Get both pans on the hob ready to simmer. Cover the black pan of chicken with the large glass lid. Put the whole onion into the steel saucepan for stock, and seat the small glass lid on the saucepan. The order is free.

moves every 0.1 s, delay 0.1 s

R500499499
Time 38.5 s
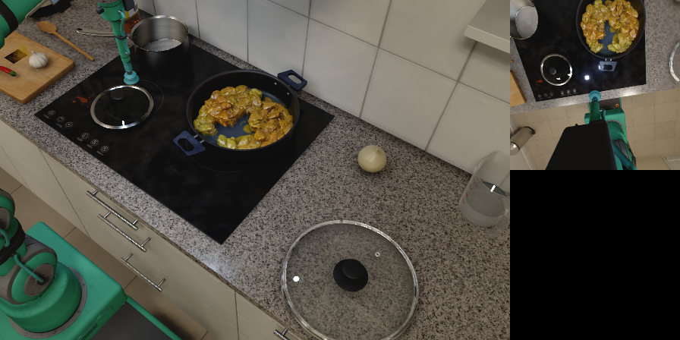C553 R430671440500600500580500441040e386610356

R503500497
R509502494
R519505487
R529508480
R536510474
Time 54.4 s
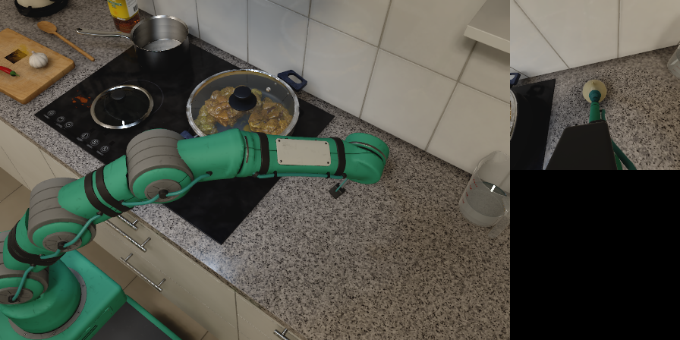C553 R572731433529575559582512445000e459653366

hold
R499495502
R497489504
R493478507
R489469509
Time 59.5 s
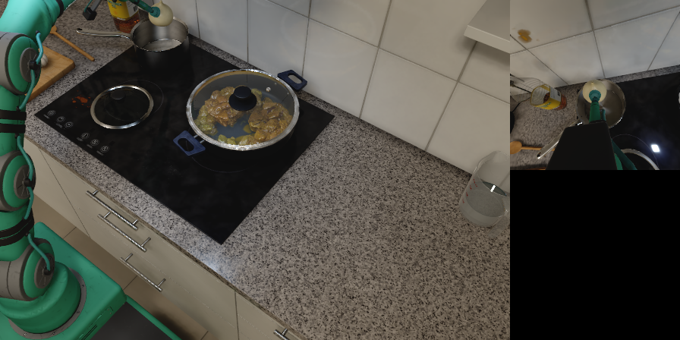C553 R424702545529575559583512445000e389632406

R500511501e499498502
R500522501e499500503
R500530501e499503505
R501536500e499506505
R501536500e500507506
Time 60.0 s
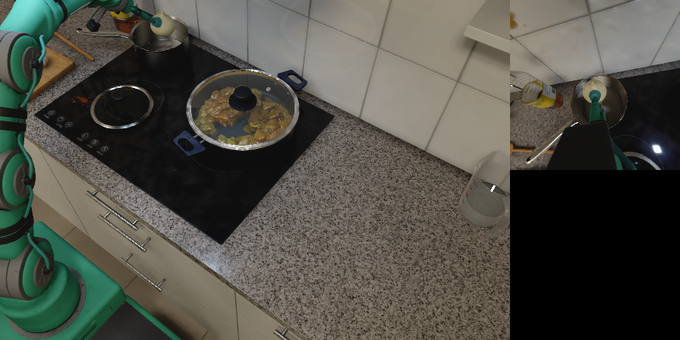C553 R423713545529575559583512445000e389632408

R501532500e500508506
R500526500e500506505
R500516501e500504503
R501510501e500502502
R501508500e500502502
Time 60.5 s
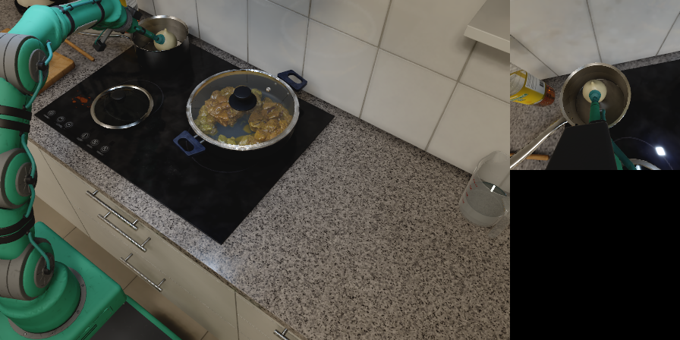C553 R423727545529575559583512445000e390636411

R501508500500501500530e499501501
Re499501501
hold
hold
hold
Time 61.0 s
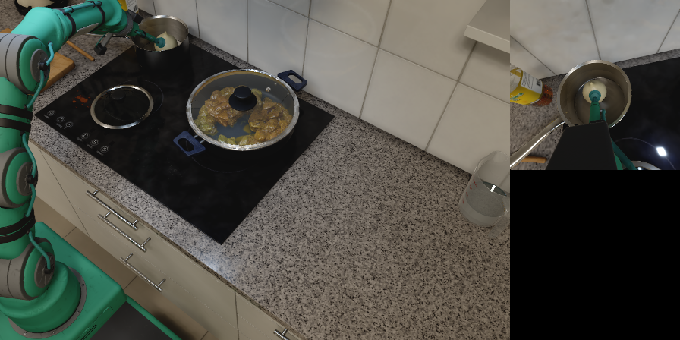C553 R423729545529575559582512444040e389637411

hold
hold
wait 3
R500498498
hold
hold
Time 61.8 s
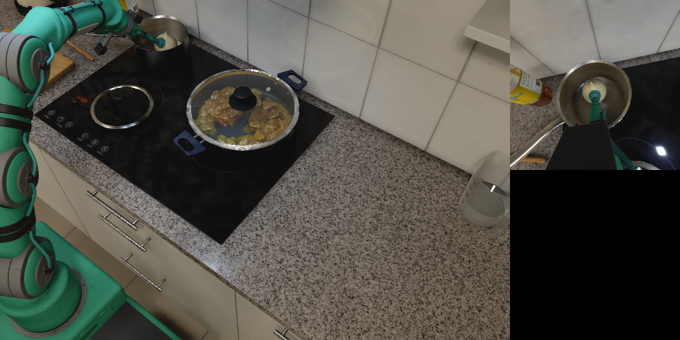C553 R423729545529575559582512444040e389637411

R500499499
hold
R500498498
R499493496
R497485493
R497471493498499501500
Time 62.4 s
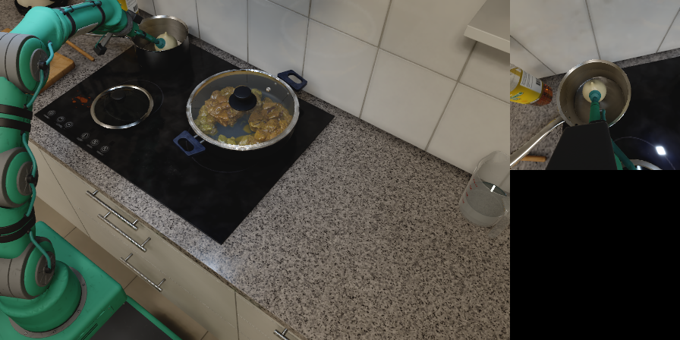C553 R423729545529575559582512444040e389636410

R498460493496499503500
R495460483495500504500
R489468468494500504500
R485481457494499504500
R484496452494500504500
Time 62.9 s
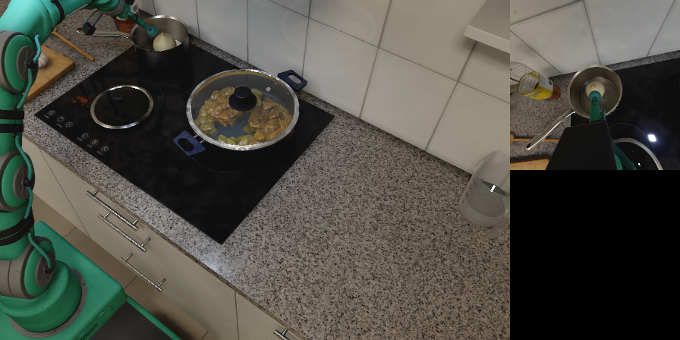C553 R420711536525580554582512444040e388628402

R484504450494500505500
R483505449493500505500
R483506449493500504500
R483506450493499504500
R484506450493499505500
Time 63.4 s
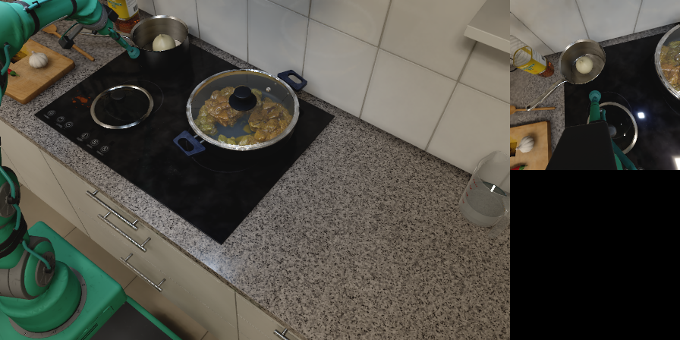C553 R411712509519587546582512444040e385618382

R484508450493500505500
R484510451493500505500
R484512452493500504500
R485515457494500504500
R487518464495499504500
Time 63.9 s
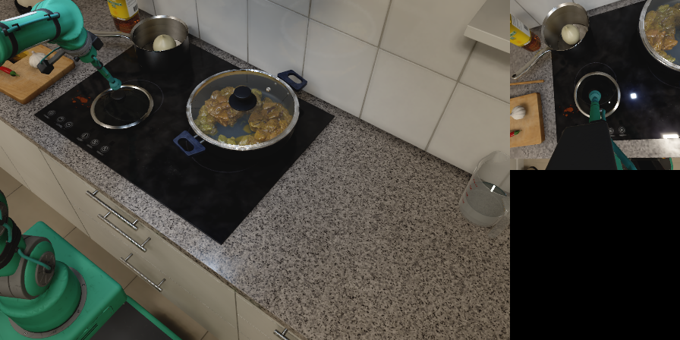C553 R402718482511593536581513443040e383614365

R492518478495499503500
R497515491496500502500
R499509498
hold
hold
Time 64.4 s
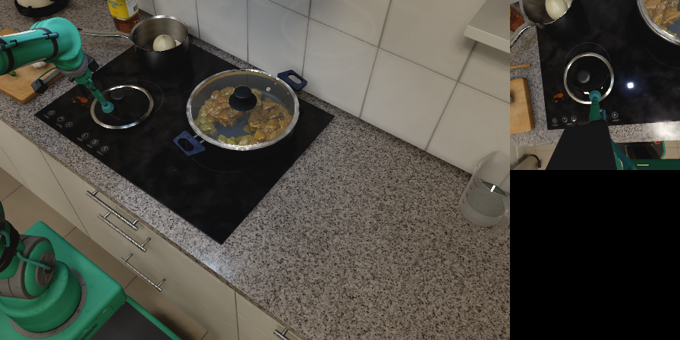C553 R397726472507595530581512443040e383614361

R501503501500500500460
R501508503
R502515505
R502519506
R502517506
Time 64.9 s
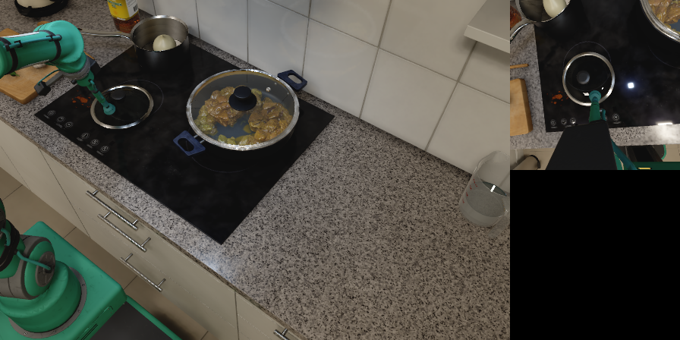C553 R398730473507595530581512442000e383614364

R501513504
R501509503
R501506502
hold
hold
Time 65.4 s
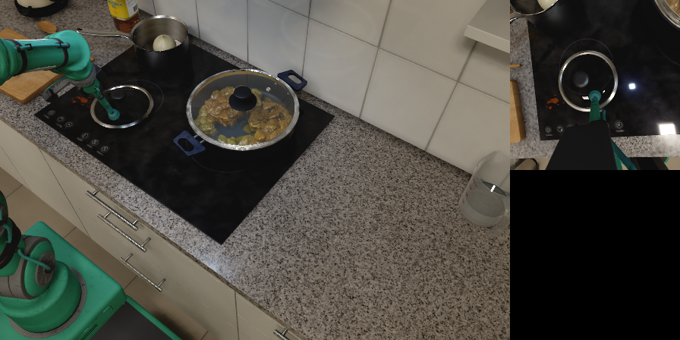C553 R398737475507595530581512443000e384616370

hold
hold
hold
R501501502
R501501503
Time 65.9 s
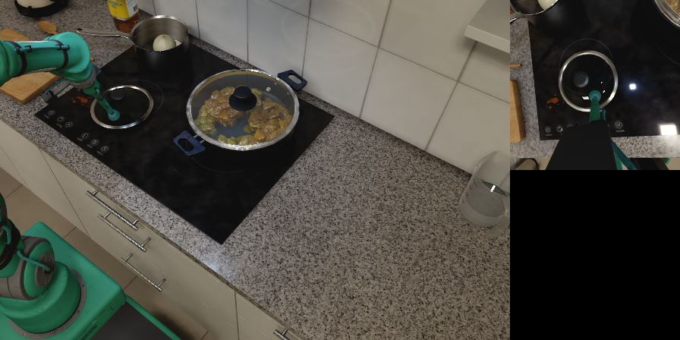C553 R398737475507595531581513443000e384616370

hold
R500501502
hold
hold
R501496500
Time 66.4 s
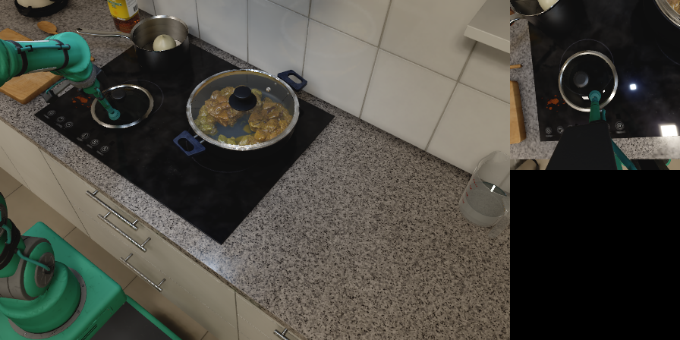C553 R398737476507595531581513443000e384616370

R501490501
R501479503
R501469504
R503459507501500500500
R506454513
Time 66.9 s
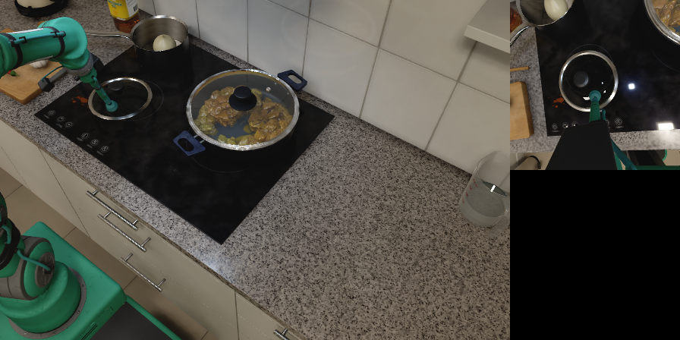C553 R398729476507595530581512443000e383615368

R509456521
R512461529501500500500
R515469537
R517476542
R519484545
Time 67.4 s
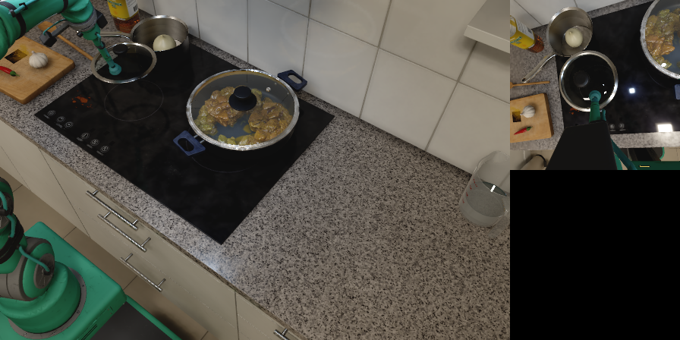C553 R404707489506595530581513443000e385615374

R519490546
R519495547
R519498548
R519500546
R518501543503500499500
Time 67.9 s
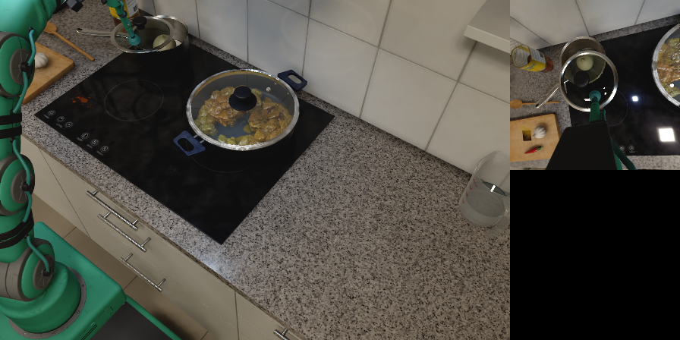C553 R415703517506595529581512442000e391625398

R516502537
R513504532
R509506523
R505507513
R503503505
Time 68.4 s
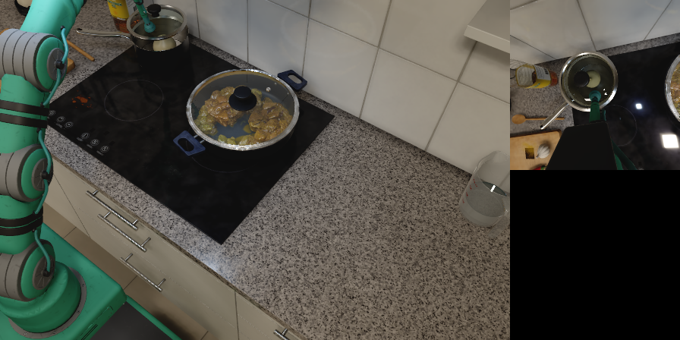C553 R421706533507595531581513443000e396639416

hold
hold
hold
R501504501501500501500
R500509501502500501500
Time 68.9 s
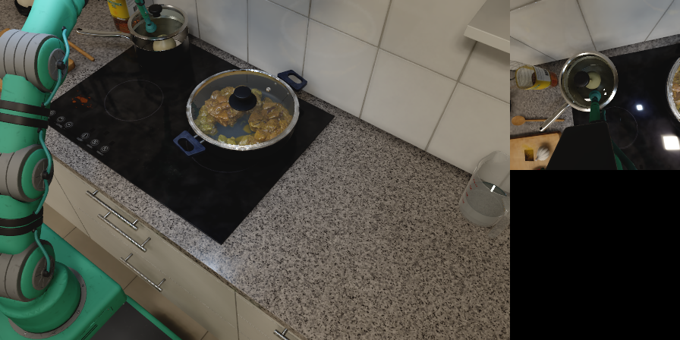C553 R421706534507595532581513443000e396639416

R500514500502500501500
R500515500
R501514501
R500510501
R500506501
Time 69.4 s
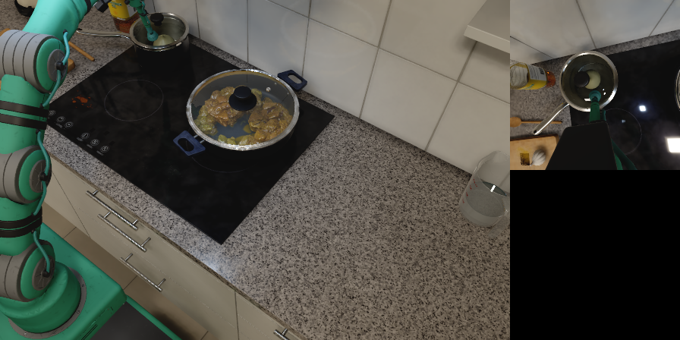C553 R421714534506594533581515443000e396639415

R501505501
R501504501
hold
hold
R501503501500500500530
hold
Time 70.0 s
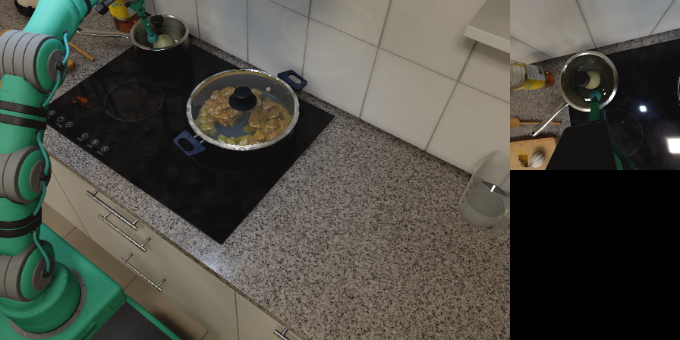C553 R421716534506594533581515443000e396639415

hold
hold
hold
R500499498
R500499498
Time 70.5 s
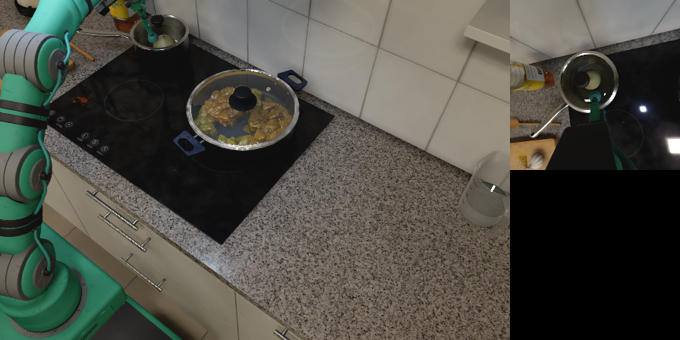C553 R421716534506594533581515443040e396639415

R500498499
R500494498
R500489496
R499480492
R498472486
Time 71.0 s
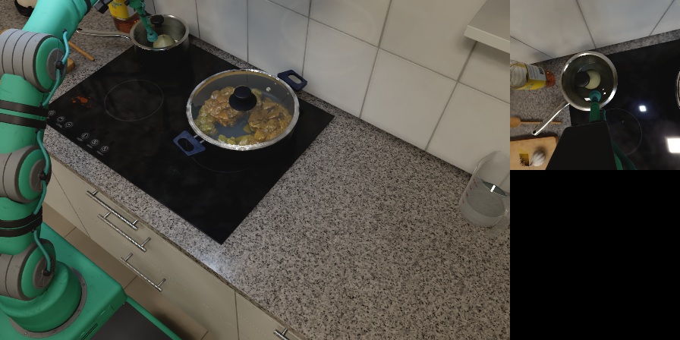C553 R421714533506594533581515443040e396638414

R496467478
R494466470
R492471463
R491477458
R491483459
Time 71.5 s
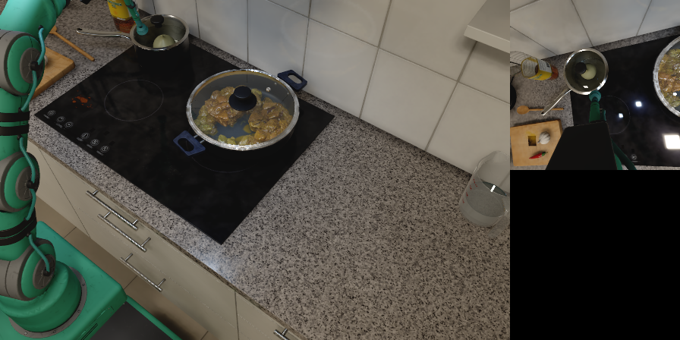C553 R419699521506594534581516443040e393627400

R492486463
R493490471
R496493480
R498497489
hold
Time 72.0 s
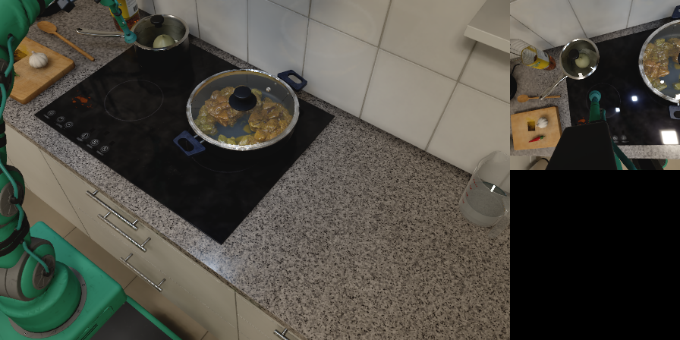C553 R414692503506594534581516443040e389618383

hold
hold
hold
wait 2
R500497498
hold
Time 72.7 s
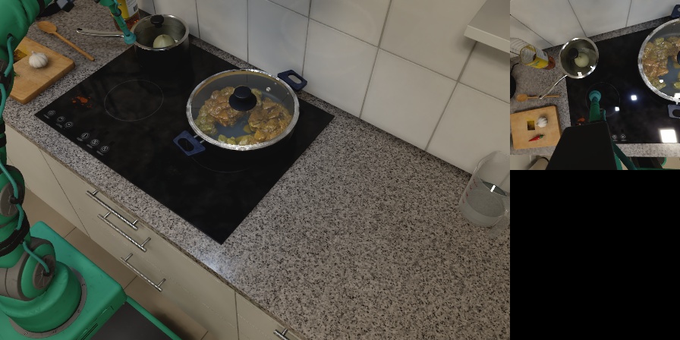C553 R414692502506594533581515443040e389618383

R500498498
hold
hold
hold
hold
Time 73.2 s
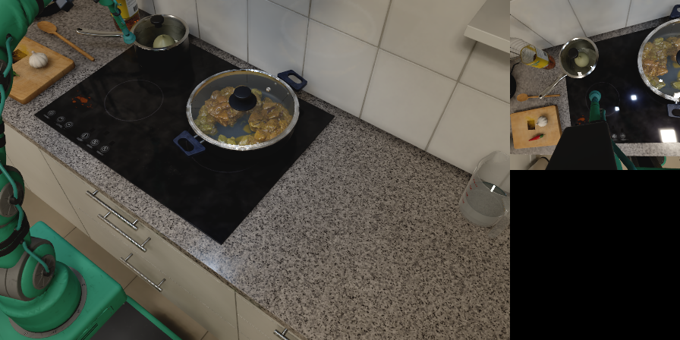C553 R414692502506594533581515443040e389617382

hold
hold
hold
hold
hold
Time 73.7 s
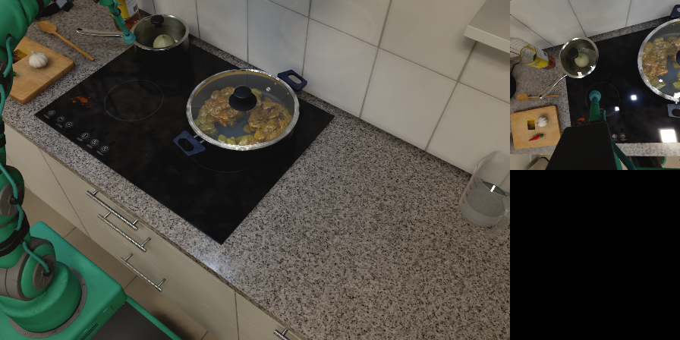C553 R414692502506594533581515443040e389617382

done
